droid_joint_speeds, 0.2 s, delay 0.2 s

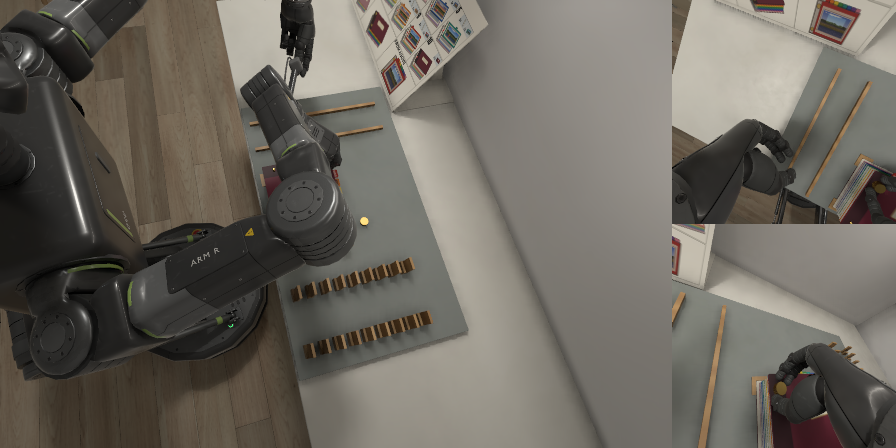R joints 114 3 -111 95 78 -94 132, 488 5 882, 0 0 -100, 74 -67 0, 20, tips 15 28 124, 24 64 125, 6 64 125, -10 43 57, -22 42 51. L joints 95 42 -74 80 97 -103 92, 519 201 947, -44 -59 -67, -42 -53 74, 15, tips 15 -32 125, 24 -62 126, 6 -62 126, -10 -41 66, -21 -40 59. Torso joints 215. Base. Camera 292 -346 1592, 22 25 -94, 90 -42 9

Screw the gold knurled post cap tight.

[0.03, 0.64, -0.11, 0.36, -0.43, 1.34, -1.80, 0.72, 0.000, 0.000, 0.000, 0.000, 0.000, 0.000, 0.005, -0.001, 0.000, 0.000, 0.002, 0.004, 0.005, -0.012, 0.020, 0.00, 0.00, 0.00, 0.00, 0.00, 0.00, -0.01, 0.85, 0.000, 0.000, 0.000, 0.000, 0.000, 0.000, 0.000, 0.000, 0.000, 0.000, 0.000, 0.000, 0.000, 0.000, 0.000, 0.000, 0.000, 0.000, 0.00]
